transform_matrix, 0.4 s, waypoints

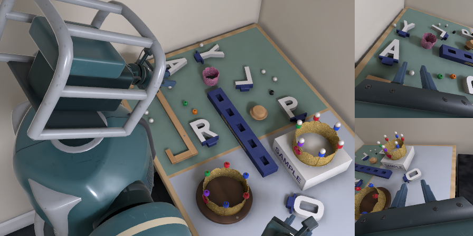R 438 -219 143, 71 38 -59, 46 -89 -1, 36. L 385 423 47, 78 8 -62, 10 -100 0, 34. Base. Camera -2 -488 1145, 25 55 -80, 90 -43 -1
right matrix: 0.529 0.463 0.711 0.438 0.271 -0.886 0.375 -0.219 0.804 -0.006 -0.595 0.143; gripper: 0.036
left matrix: 0.614 0.099 0.783 0.385 0.061 -0.995 0.078 0.423 0.787 -0.001 -0.617 0.047; gripper: 0.034
base: 0.000 0.000 0.000

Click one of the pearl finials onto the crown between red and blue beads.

right matrix: 0.529 0.463 0.711 0.438 0.272 -0.886 0.375 -0.219 0.804 -0.005 -0.595 0.143
left matrix: 0.614 0.099 0.783 0.386 0.061 -0.995 0.078 0.422 0.787 0.000 -0.617 0.017
